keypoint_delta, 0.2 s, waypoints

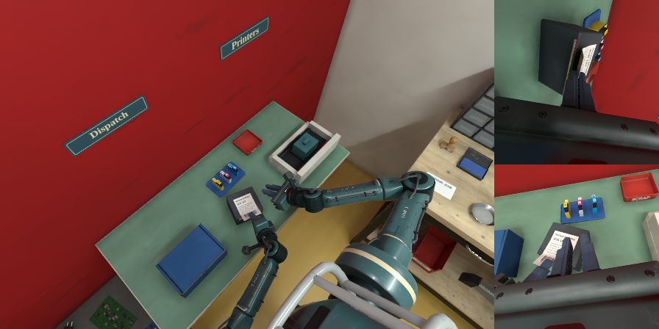R 79 950 473, -65 58 49, 59 -1 81, 14. L 24 1045 405, -36 50 79, -21 -86 46, 0. Base. Camera 1141, 0 85 52, 100 0 0

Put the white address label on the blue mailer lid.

R500500500 L500500500499501501499501501 B500500500
